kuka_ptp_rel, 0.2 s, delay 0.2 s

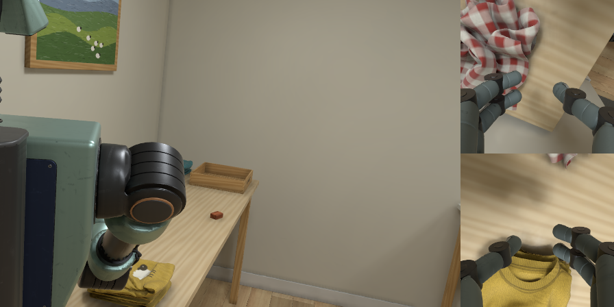R joints 36 -11 86 3 -110 14, 608 -112 135, 17 22 -96, 98 -14 14, 33, tips 0 -26 146, 12 25 147, -12 25 147. L joints 40 -14 80 -11 -111 -5, 618 139 137, 14 -3 -99, -98 14 -15, 33, tips 0 26 145, 12 -25 147, -12 -25 147. Torso joints 711. Base. Camera -562 -173 646, 94 -26 -19, -24 -96 12

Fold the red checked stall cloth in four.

R: PTP_REL {A1 -0.19, A2 0.12, A3 0.47, A4 0.16, A5 -0.20, A6 -0.02}
R: GRIP(33.2)
L: PTP_REL {A1 -0.15, A2 -0.25, A3 0.39, A4 -0.34, A5 -0.17, A6 -0.08}
L: GRIP(33.2)
SET_base({forward 12.1, left 17.3, turn_left -0.49})
